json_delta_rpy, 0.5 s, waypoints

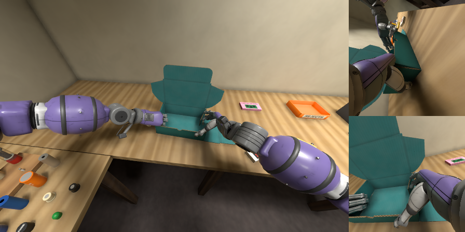R 503 -120 67, 29 65 -70, 91 -42 -2, 96, tips 15 -17 120, 21 123 115, 6 92 125, -12 112 118. L 552 77 18, 58 -12 -81, 9 99 -8, 11, tips 16 -35 124, 20 -60 125, 4 -61 125, -13 -63 121. Base. Head 0 46. Camera 162 0 474, 69 0 -72, 0 -100 0

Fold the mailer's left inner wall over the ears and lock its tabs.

{"right": {"position": {"x": 0.4, "y": -0.5, "z": -3.2}, "rotation": {"roll": 0.2, "pitch": 0.8, "yaw": -0.2}, "thumb": {"thumb_x": -0.2, "thumb_y": -0.1, "thumb_z": 0.0}, "index": {"index_x": -0.4, "index_y": -9.5, "index_z": 4.8}, "middle": {"middle_x": -1.8, "middle_y": 15.8, "middle_z": -1.4}, "ring": {"ring_x": 0.1, "ring_y": -0.3, "ring_z": -0.3}}, "left": {"position": {"x": 4.6, "y": 2.4, "z": -3.7}, "rotation": {"roll": -0.5, "pitch": -4.2, "yaw": -0.4}, "thumb": {"thumb_x": 0.1, "thumb_y": -0.2, "thumb_z": 0.0}, "index": {"index_x": 0.3, "index_y": -1.9, "index_z": 0.7}, "middle": {"middle_x": 0.0, "middle_y": 2.0, "middle_z": -0.9}, "ring": {"ring_x": 0.5, "ring_y": 3.9, "ring_z": -1.5}}, "head": {"pan": 0.1, "tilt": 0.0}}
